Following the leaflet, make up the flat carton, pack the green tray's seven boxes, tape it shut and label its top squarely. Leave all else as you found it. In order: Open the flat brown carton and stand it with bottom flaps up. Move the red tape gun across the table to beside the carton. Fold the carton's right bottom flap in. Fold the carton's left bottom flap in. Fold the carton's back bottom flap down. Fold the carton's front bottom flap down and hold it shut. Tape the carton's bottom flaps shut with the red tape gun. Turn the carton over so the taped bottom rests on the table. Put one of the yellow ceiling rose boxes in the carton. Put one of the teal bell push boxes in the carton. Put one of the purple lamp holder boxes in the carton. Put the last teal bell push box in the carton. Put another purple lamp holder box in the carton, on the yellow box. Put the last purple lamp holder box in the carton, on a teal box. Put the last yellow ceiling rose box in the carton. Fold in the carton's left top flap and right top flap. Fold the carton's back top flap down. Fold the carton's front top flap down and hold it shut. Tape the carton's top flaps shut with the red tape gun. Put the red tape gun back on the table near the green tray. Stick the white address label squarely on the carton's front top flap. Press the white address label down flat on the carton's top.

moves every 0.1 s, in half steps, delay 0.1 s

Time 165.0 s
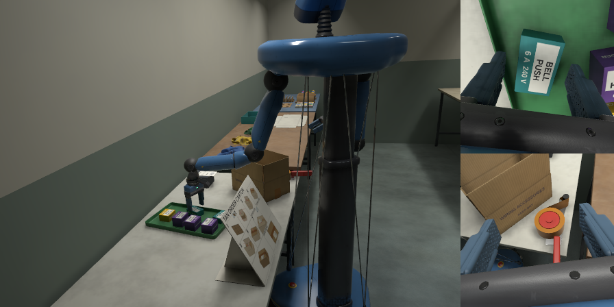C518 R613636760411545496494498600094e656639689 L443708658500600500434500425071e521635658

L500514500
hold
hold
L501498499500500500474
hold
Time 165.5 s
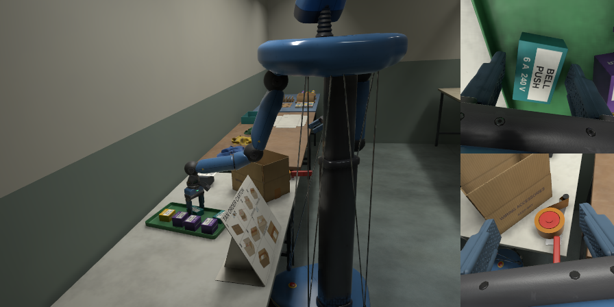C518 R613636760411545496494498600094e656639689 L443709658500600500434500425071e521635658

hold
hold
hold
hold
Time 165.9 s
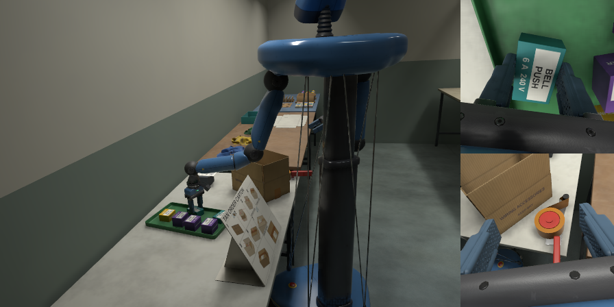C518 R613636760411545496494498600094e656639689 L443709658500600500434500425048e521635658

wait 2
L501460501
L503420506
L514408523503500503500
L533416544504500504500
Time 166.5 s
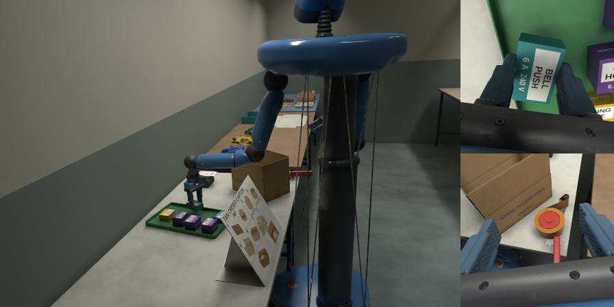C518 R613636760411545496494498600094e656639689 L444696660499600501434500425048e525636658

L550422566507502507500
L561428583509502508500
L567430589511502508500
L568428590511502508500
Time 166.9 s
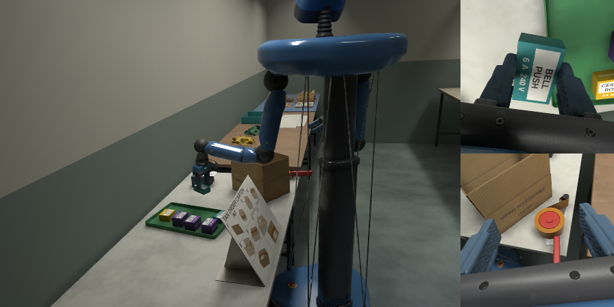C518 R613636760411545496494498600094e656639689 L457680677493599507433500426048e538639660

L568426587513504510500
L568424587514504511500
L570424586516504513500
L571426584516506513500
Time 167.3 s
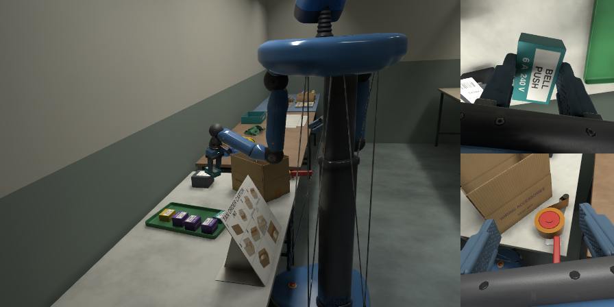C518 R613636760411545496494498600094e656639689 L471663695484597517431501427048e548640659

L577430584516506510500
L581434586517506508500
L584444589517508506500
L590456589516510501500
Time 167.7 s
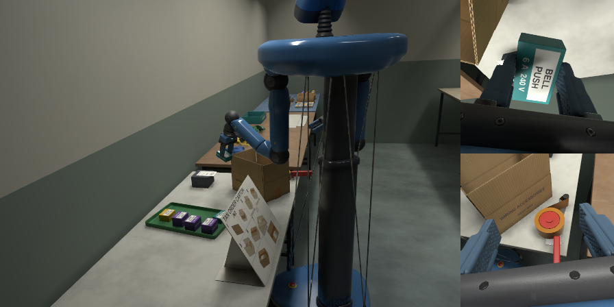C518 R613636760411545496494498600094e656639689 L489650714478593528428504431048e553640656

L595468589514510497500
L599482587511510494500
L601496586507510493500
L598506580504510493500
